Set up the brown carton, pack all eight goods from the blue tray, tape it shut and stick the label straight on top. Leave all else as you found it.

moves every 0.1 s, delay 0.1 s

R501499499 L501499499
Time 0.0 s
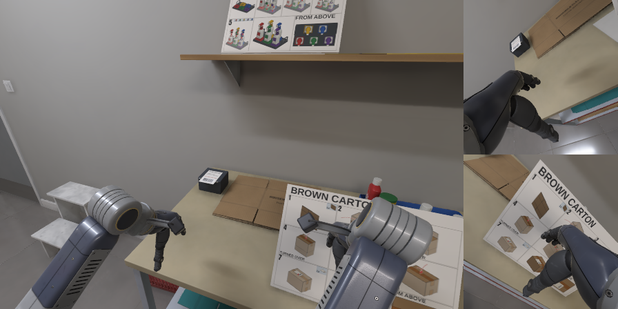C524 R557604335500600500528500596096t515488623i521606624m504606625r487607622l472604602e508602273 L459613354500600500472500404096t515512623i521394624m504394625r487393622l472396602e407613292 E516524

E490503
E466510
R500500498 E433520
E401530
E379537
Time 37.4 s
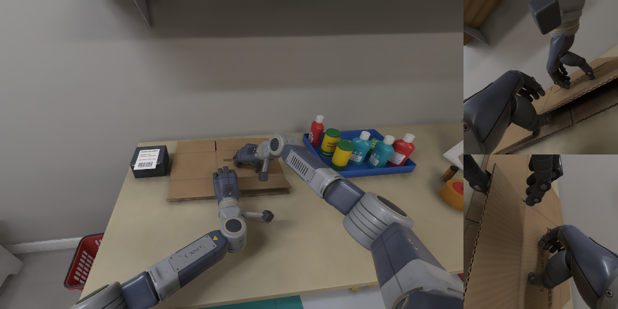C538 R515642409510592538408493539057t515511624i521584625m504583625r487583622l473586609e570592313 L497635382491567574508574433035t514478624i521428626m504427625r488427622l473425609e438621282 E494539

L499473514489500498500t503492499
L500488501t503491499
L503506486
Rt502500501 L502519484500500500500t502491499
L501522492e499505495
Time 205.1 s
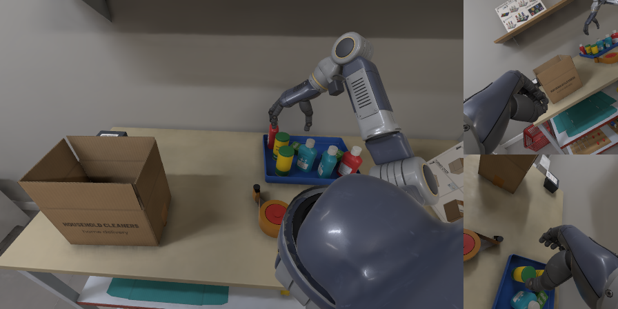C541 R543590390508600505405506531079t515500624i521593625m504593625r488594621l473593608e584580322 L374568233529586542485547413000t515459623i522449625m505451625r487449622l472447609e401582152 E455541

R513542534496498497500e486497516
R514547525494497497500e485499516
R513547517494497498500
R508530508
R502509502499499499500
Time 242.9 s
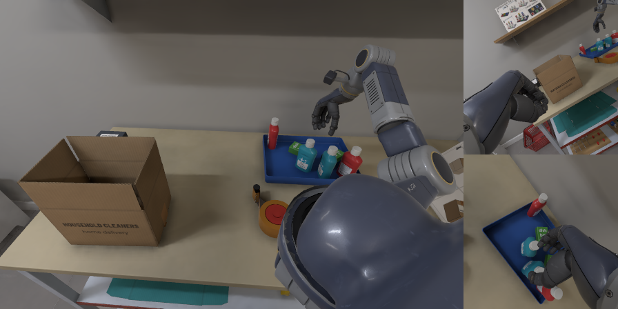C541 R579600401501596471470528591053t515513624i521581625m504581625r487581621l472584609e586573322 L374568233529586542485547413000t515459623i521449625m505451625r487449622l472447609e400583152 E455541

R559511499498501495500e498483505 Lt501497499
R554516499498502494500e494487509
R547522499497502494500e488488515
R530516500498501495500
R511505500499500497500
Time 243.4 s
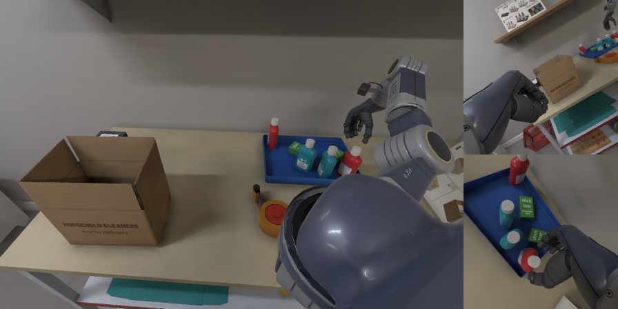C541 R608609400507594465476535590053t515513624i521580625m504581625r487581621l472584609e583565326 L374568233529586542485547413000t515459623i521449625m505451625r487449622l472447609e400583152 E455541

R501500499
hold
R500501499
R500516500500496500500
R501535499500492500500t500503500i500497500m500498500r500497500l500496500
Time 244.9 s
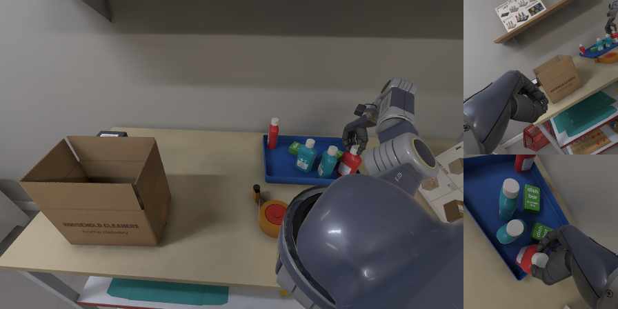C541 R610623401512594467469535588025t516528623i521567624m504569623r487568622l472570609e581570328 L374569233529586542485547413000t515459623i521449625m505451625r487449622l472447609e401583152 E455541

Rt503530488i499481495m501490499r500496500l500496500
Rt503530487m501490498r500495500
R502499497t503531486i500479494m501489498r500495500l500495500 Li500502499
R502491497t503532486
R502475498t503532486i499479493m501487497r500497500l500497500
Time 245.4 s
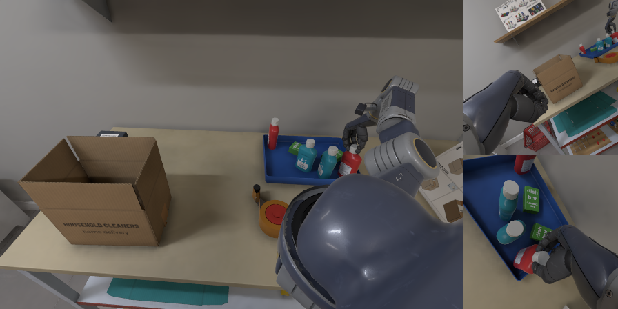C541 R610622401512594467469535588021t516532623i522566625m504569625r487563622l472565609e581570328 L374569233529586542485547413000t515459623i521449625m505451625r487449622l472447609e401583152 E455541

R500459499t503530487i498478492m501485495l500497500
R495445498502497499500t503528489i498478493r500498500l500498500
R491440497504494499500t502526489i499479493e508477492 Le500501500
R494457497504496499500t502525490i498481494m500487495
R498483497t502523491i498483494m500488496
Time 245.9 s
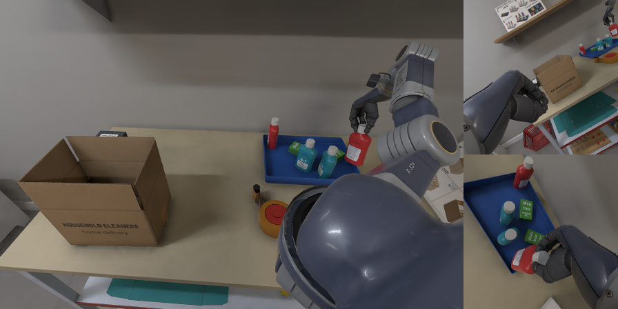C541 R608597401515595471465532588020t516532623i522566625m505569626r487560622l472562609e582560327 L374568233529586542485547413000t515459623i521449625m505451625r487449622l472447609e400583152 E455541

Rt502521492i499484495
R500500500t502520493m500489496
Rt502519494i499485496
R500498498500499500500t501518494m501490496
Ri499486496
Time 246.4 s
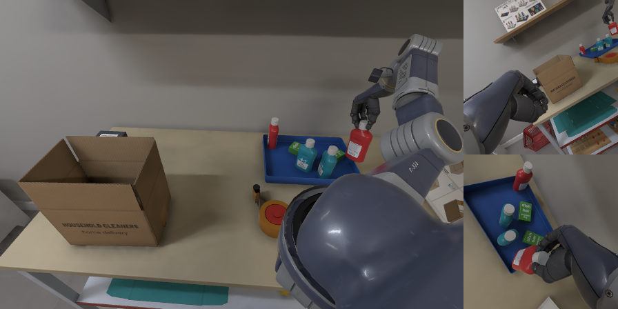C541 R608596400515595471465532588021t516530624i521566626m503568625r487560622l472562609e583559326 L374568233529586541485547413000t515459623i521449625m505451625r487449622l472447609e400583152 E455541

R500498498500500500500t501518494i499488496m501492497
Rt501517495
Rt501516495
Lt501497500i499503499
hold
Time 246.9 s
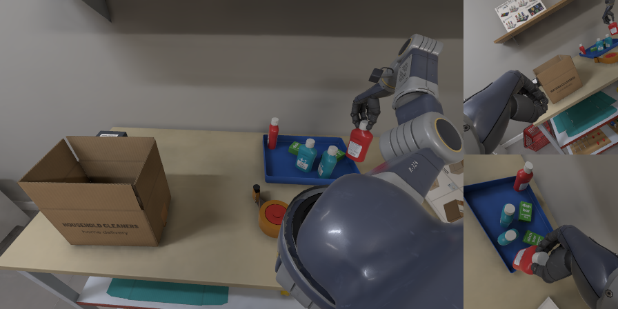C541 R608596400515595471464532588022t516530624i521565625m504568625r487560622l472562609e583558326 L374568233529586541485547413000t515459623i521449625m505451625r487449622l472447609e400583152 E455541

Rt501518494
R495487499502497500500t502519494i500487496m500491497
R483465499506492500500 Li500503499
R473448499508489499500
R468444497508489499500
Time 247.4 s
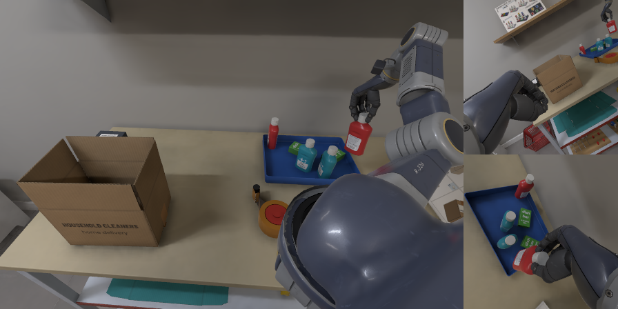C541 R603587401517596478457527586021t516530624i521565626m503567625r487560622l472562609e584557324 L374568233529586541485547413000t515459624i521448626m505450625r487449622l472447609e400583152 E455541

R463447496508489500500e502486496
R459452496507489500500e500486497
R456457496506490501500e498486499
R451463496505490502500
R447469495505491502500t500518494
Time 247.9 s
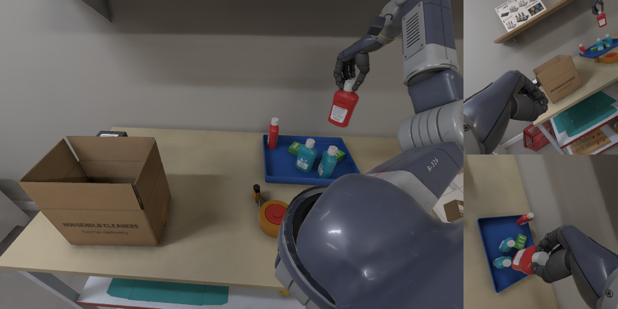C541 R581561401520598495441516579021t516530624i521565626m503567625r487560622l472562609e585550322 L374568233529586541485547413000t515459624i521448626m505450625r487449622l472447609e400583152 E455541

R444475495505492502500 Lt500498499
R442481495504492502500
R441487495503492503500
R440492495503493503500e489502511
R440495495503494503500e487503513
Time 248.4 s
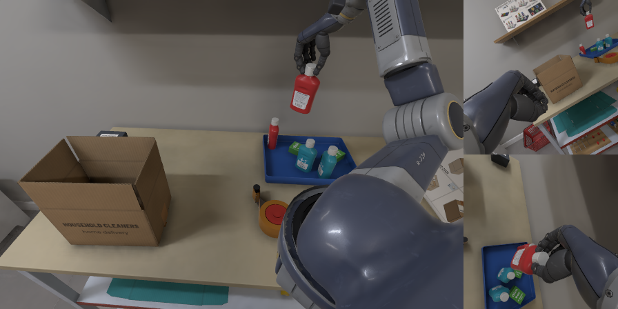C541 R549551399516598506429508569021t516530624i521565625m503567625r487560622l472562609e581550327 L374568233529586541485547413000t515459624i521449625m505450625r487449622l472447609e400583152 E455541

R440497493503494503500e486504513
R439500493503494504500e484505515 Lt501497499
R440501492502494504500t501517495i499488496e482505515
R440502491502494503500e479503516
R441503490502494503500e477502516
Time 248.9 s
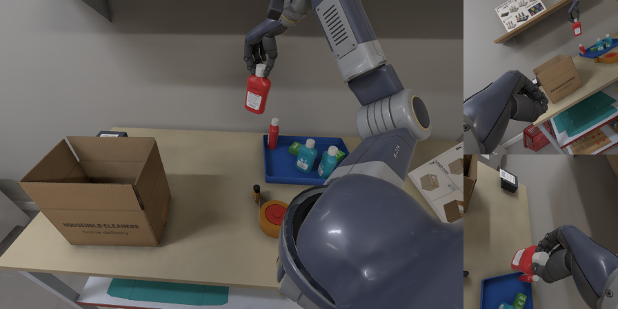C541 R516551396510599512421501561021t516530624i521565625m503567625r487560622l472562609e573551335 L374569233529586541485547413000t515459624i521449625m505450625r487449622l472447609e401583152 E455541

R441502488502494503500e476501515
R441502486501494502500e473500515
R441501484501494502500e471497514
R442500481501494502500e467497514
R443498478501493501500e460502515
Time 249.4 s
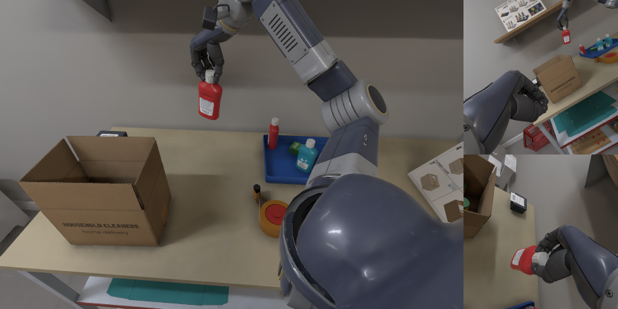C541 R482552390505599515414496552021t516530624i521565625m503567625r487560622l472562609e559551343 L374568233529586541485547413000t515459624i521449625m505450625r487449622l472447609e401583152 E455541

R445496475501493500500e455502514
R447493471500493500500e452501511
R450490466499492498500
R454487461498492497500e452488502
R458488457498492496500
